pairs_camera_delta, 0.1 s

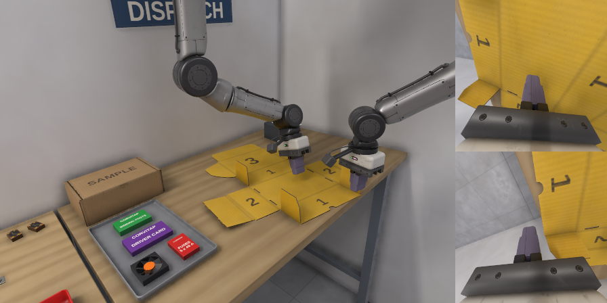R 350 90 761, 7 92 39, -48 -32 82, 0. L 227 58 914, 23 97 10, -47 2 88, 0. Base. Camera 1321, -6 -92 -39

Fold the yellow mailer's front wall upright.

R: position x=-1 y=+18 z=+7 rotation rx=-0.1 ry=-1.0 rz=-0.4 grip=+1 | L: position x=+4 y=+16 z=+9 rotation rx=-0.1 ry=+1.6 rz=-0.1 | base forward=+0 left=+0 turn_left=+0.0
